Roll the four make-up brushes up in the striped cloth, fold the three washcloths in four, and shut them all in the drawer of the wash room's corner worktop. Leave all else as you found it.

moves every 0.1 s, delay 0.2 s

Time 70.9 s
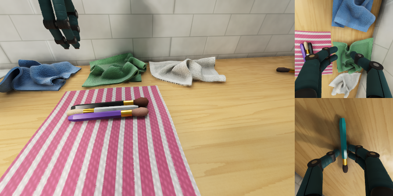C535 R627539352500600500475500403017t500483646i512516647m488517647e612471280 L450513335497599513487486598030t500524646i512477647m488477647e405448269 E489535

Rt500502499m500499500
Rt500506497i500495497m500496498
Rt500510495i500492496m500494497
Rt500513495i500490496m500492497
Rt500512495m500492497
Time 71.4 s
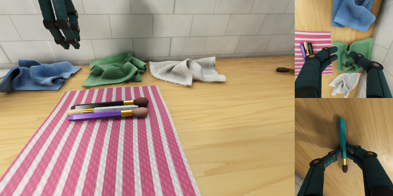C535 R627539352500600500475500403011t500485646i512513647m488514647e612471280 L450513335497599513487486598030t500524646i512477647m488477647e405448269 E489535

hold
R500500499
R499501498
R499501498
R499501498e503495498
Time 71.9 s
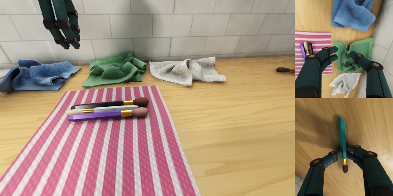C535 R627539352500600500475500403009t500487645i512513647m488513647e612471280 L450513335497599513487486598030t500524646i512477647m488477647e405448269 E489535

R500501498e503495498
R500501498e502499498
hold
hold
hold
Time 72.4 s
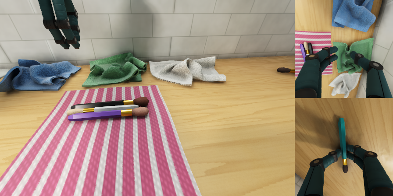C535 R627539351500600500475500403009t500487645i512513647m488513647e614469278 L450513335497599513487486598030t500524646i512477647m488477647e405447269 E489535

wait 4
R500500500
R500499500
R500496500
R499493499
R498489498
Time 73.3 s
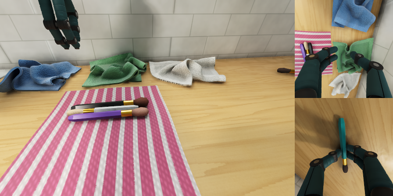C535 R627539351500600500475500403009t500487645i512513647m488513647e614470278 L450513335497599513487486598030t500524646i512477647m488477647e405448269 E489535

R496487496
R490484492501500500500
R483482489502499500500
R477479484502499500500
R473478481502499500500
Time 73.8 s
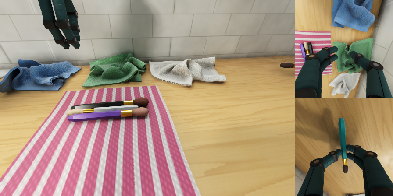C535 R624533349500600501475500403009t500487645i512513647m488513647e618465274 L450513335497599513487486598030t500524646i512477647m488477647e405448269 E489535

R470478480502498501500
R467481479502498501500
R463486480502497501500
R459491482502497500500
R456496483503497500500
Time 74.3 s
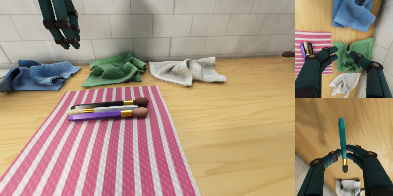C535 R609522339500600505478505403009t500487645i512513647m488513647e626456263 L450513335497599513487486598030t500524646i512477647m488477647e405448269 E489535

R454499484503496500500e500493498
R453501484503496500500
R452502484503496500500
R452502484503496500500
R452501484503496501500
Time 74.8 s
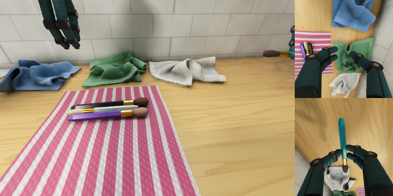C535 R585519329500599511484511402009t500487645i512513647m488513647e627452261 L450513335497599513487486598030t500524646i512477647m488477647e405448269 E489535

R452501483503496501500
R452501483503496500500
R453502484503496500500
R452502484503496500500
R452501483502496500500t500510496m500491496
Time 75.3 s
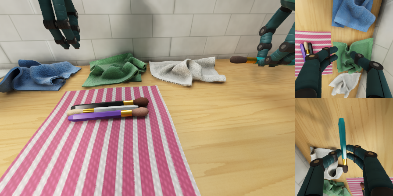C535 R558520320499599517492517402009t500487645i512513647m488513647e622456269 L450513335497599513487486598030t500524646i512477647m488477647e405448269 E489535

R452501483502496500500e471508528
R452502484503496500500e467507529
R452501483504496500500
R453502483503497500500
R452500484503496500500
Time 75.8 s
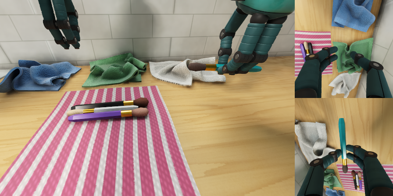C535 R532521311498597523500523403009t500487645i512513647m488513646e607462284 L450513335497599514487486598030t500524646i512477647m488477647e405448269 E489535

R452501483503496500500
R454502483503497500500
R457504485503497500500
R462505487502497500500
R468507488502497500500
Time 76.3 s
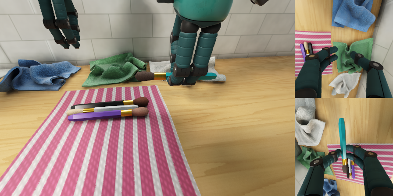C535 R506521301497596529506529404009t500487645i512513647m488513646e582466297 L450513335497599513487486598030t500524646i512477647m488477647e405448269 E489535

R472509490
R475511490501499500500
R476511491501499500500
R477510492
R478510492501499500500
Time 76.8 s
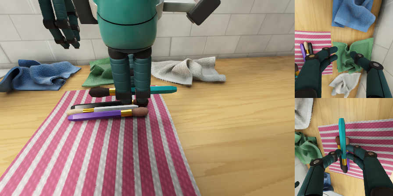C535 R488526295496595532510532406009t500487645i512513647m488513646e562470301 L450513335497599513487486598030t500524646i512477647m488477647e405448269 E489535

R481509493
R484507494501499501500
R490505496
R495503498
R498501499
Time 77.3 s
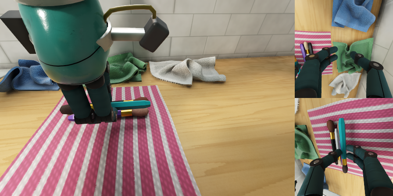C535 R477531291496594533512534407009t500487645i512513647m488513646e549474300 L450513335497599513487486598030t500524646i512477647m488477647e405448269 E489535

hold
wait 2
R500501500500500499500
R500502500
R499504500
R499506500
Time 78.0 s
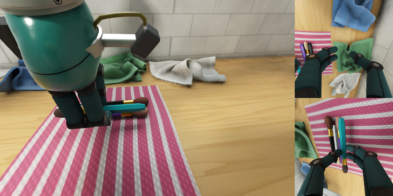C535 R476532291495594534512534407009t500487645i512513647m488513646e548474300 L450513335497599513487486598030t500524646i512477647m488477647e405448269 E489535

R499506500
R499506500
R499506500
R499506501
R499505501
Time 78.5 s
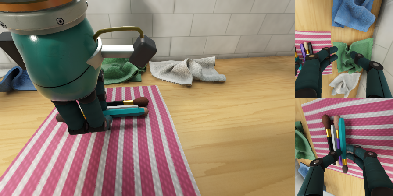C535 R475534291496594534512534407009t500487645i512513647m488513646e547476300 L450513335497599513487486598030t500524646i512477647m488477647e405448269 E489535

R500503500
hold
hold
hold
Rt500505498i500495498m500496498
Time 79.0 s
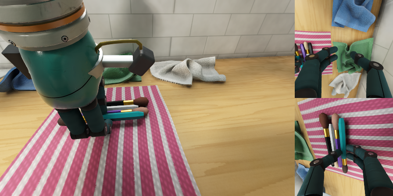C535 R475536291496594534512534407009t500487645i512513647m488513646e547477300 L450513335497599513487486598030t500524646i512477647m488477647e405448269 E489535

Rt500501500i500499500m500499500
Rt500499500i500502500m500501500
Rt500498500i500503500m500503500
Rt500496500i500504500m500504500
Rt500495500i500505500m500505500
Rm500503500
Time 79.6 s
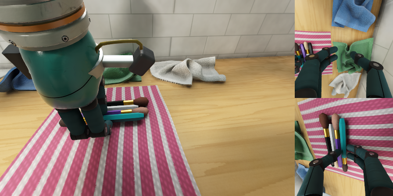C535 R475536291496594534512534407014t500484646i512515647m488515646e547477300 L450513335497599513487486598030t500524646i512477647m488477647e405448269 E489535

Rm500502500
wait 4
Rt500495499i500504499m500505500
R500498500
R500494499t500496500i500504500
R500490499
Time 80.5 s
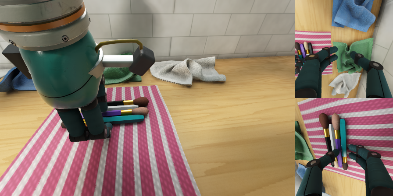C535 R475536291496594534512534407024t500479646i512520647m488520646e547477300 L450513335497599513487486598030t500524646i512477647m488477647e405448269 E489535

R501487500
R502486502499500500500
R506487507497500500500
R511488514495500500500
R515490520493500499500
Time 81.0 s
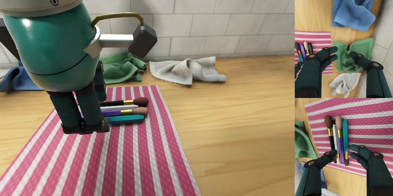C535 R476531291496594533512533407032t500475646i512524647m488524647e548474300 L450513335497599513487486598030t500524646i512477647m488477647e405448269 E489535

R518492524492500499500
R519493526491500499500
R519493527491500499500
R518494526491500499500
R517495525492500499500
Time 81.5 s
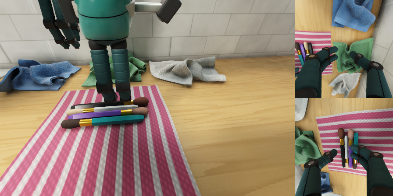C535 R484526302497598520513520403032t500475646i512524647m488524647e560470301 L450513335497599513487486598030t500524646i512477647m488477647e405448269 E489535

R514498524492500499500
R511501523493500499500
R506503519495500499500
R503503515496500499500
R501503508497500499500
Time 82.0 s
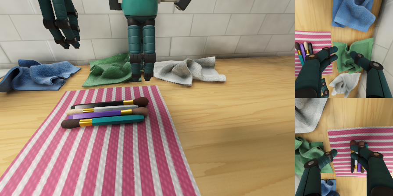C535 R492524315499600504513505401032t500475646i512524647m488524647e567470301 L450513335497599513487486598030t500524646i512477647m488477647e405448269 E489535

R500502504
R500501502
hold
hold
hold
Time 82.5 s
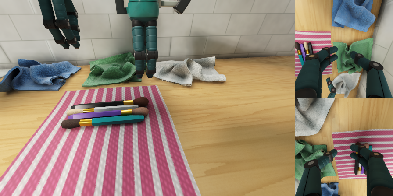C535 R493525319500600500513500401032t500475646i512524647m488524647e566470301 L450513335497599513487486598030t500524646i512477647m488477647e405448269 E489535

R500500502 B499500500
R500500504 B497501500
R500500505 B495501500
R500499506 B493501500
R500499508 B491502500
R501500510 B490502500
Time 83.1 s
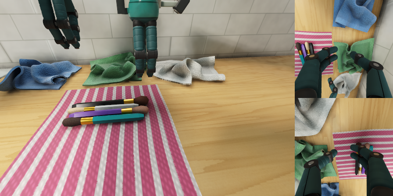C535 R493525321500600500513500401032t500475646i512524647m488524647e565470301 L450513335497599513487486598030t500524646i512477647m488477647e405448269 E489535

R500500511 B488502500
R500500513 B487503500
R500500514 B486503500
R500500515 B485503500
R501500515 B485503500
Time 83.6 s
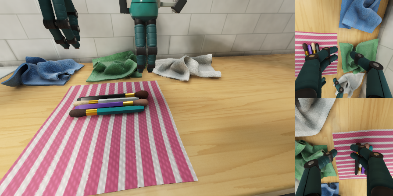C535 R497526327500600500514500401032t500475646i512524647m488524647e568471301 L454514333497599513485486598030t500524646i512477647m488477647e410449268 E489535

R501500515 B485503500
R500500515 B485503500
R500500515 B485503500
R500500514500500500500 B486503500
R500500513 B487503500
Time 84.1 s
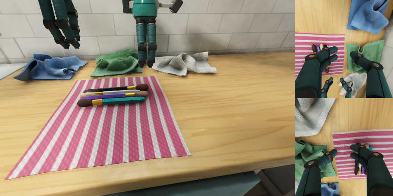C534 R498526337500600500514500401032t500475646i512524647m488524647e565470304 L455513336497599513486486598030t500524646i512477647m488477647e411448270 E489535

R500500512 B488503500
R500501511 B489502500
R500501509 B491501500
R500500507 B493501500
R500500505 B495501500
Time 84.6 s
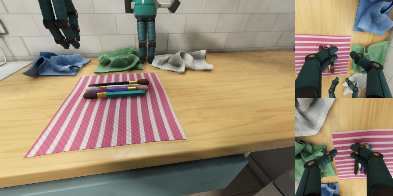C535 R494526337500600500513500401032t500475646i512524647m488524647e556470296 L450514329497599513487486598030t500524646i512477647m488477647e406449263 E489535

R500500504 B497501500
hold
hold
hold
hold
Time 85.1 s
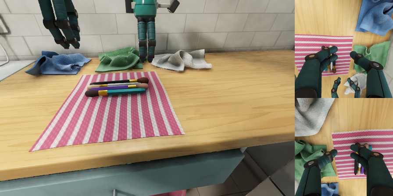C535 R501528344500600500514500401032t500475646i512524647m488524647e563472301 L458515333497599513486486598030t500524646i512477647m488477647e414450267 E489535

hold
L500501500t500501500i500499500m500499500
R499502500 L501504502499500500500
R499504501 L502509504498500500500t500501500
R498507502 L503514505497500499500
R497509502499500500500 L504519507496500499500
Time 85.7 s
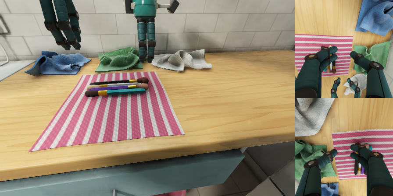C535 R501528344500600500514500401032t500475646i512524647m488524647e563472301 L459516334497599512486487598032t500525646i512476647m488476647e415451268 E489535

R496510502 L506522508496500499500
R497511503 L506524509496500499500
R497511503 L506524510496500499500
R497511502499500500500 L505524509495500499500
R497510502 L505521508496501500500
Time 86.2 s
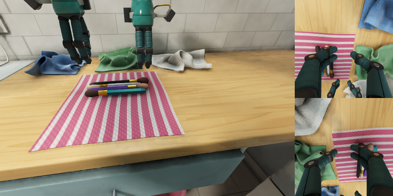C535 R500533345500600499514499401032t500475646i512524647m488524647e560474300 L461528338499600505486495599032t500525646i512476647m488476647e422458272 E489535

R498509501 L504517506497500500500
R499507500 L502513504
R499506500 L501510502
R499506500 L500509501500500500500
R500506500 L500507500
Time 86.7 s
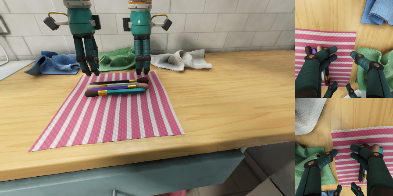C535 R498538346500600498514498401032t500475646i512524647m488524647e557477300 L463537341500600499486501599032t500525646i512476647m488476647e431466275 E489535

R500506500 L500506500
R500505500 L500505500
R500504500 L500504500
L500502500
R500501500 L500501500
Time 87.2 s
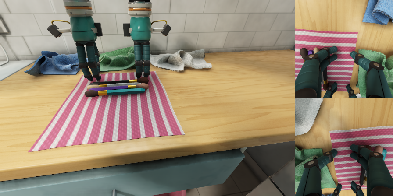C535 R498541346500600498514498401032t500475646i512524647m488524647e556478299 L463541341500600499486501599032t500525646i512476647m488476647e432469276 E489535

hold
R500501500
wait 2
R500502500 L500501500
L500502500
R500503500
L500501501
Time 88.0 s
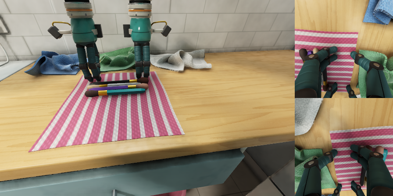C535 R498541346500600499514499401032t500475645i512524647m488524647e556479299 L463542341500600499486501599032t500525646i512476647m488476647e432469276 E489535

Rt500499500
Lt500501500
Rt500503500i500495500m500496500 L500501500t500496500i500505500m500505500
Rm500495500 Lt500495500i500506500m500506500
Rt500504501i500495500 Li500506500m500506500
Rt500504501i500494500m500495500 Lt500495500i500506500m500506500
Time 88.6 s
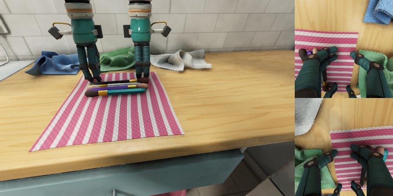C535 R498541346500600499514499401031t500476645i512523647m488524647e556479299 L463542341500600499486501599031t500525646i512477647m488476647e433469276 E489535

Rt500504500i500495500m500495500 Lt500495500i500506500m500506500
Rt500505500i500494500m500495500 Lt500495500i500506499m500506499
Rt500505500i500494500m500495500 Lt500495500i500506499m500506499
Rt500505500i500494500m500495500 Lt500495500i500506500m500506500
Rt500504500i500494500m500495500 Lt500495500m500505500
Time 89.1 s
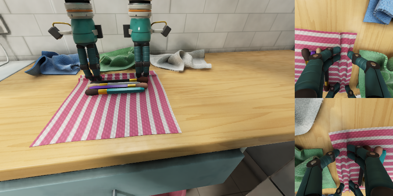C535 R498541346500600499514499401019t500481645i512516647m488517647e556479299 L463542341500600499486501599016t500517645i512484647m488484647e433469276 E489535

Rt500504500i500494500m500495500 Lt500496500i500505500m500505500
Rt500504501i500494500m500495500 Lt500496500i500505500m500506500
Rt500504501i500494500m500495500 Lt500496500i500505500
Rt500504500i500494500m500495500 Lt500496500i500505500m500506500
Rt500505500i500494500m500495500 Lt500496501i500506500m500506500
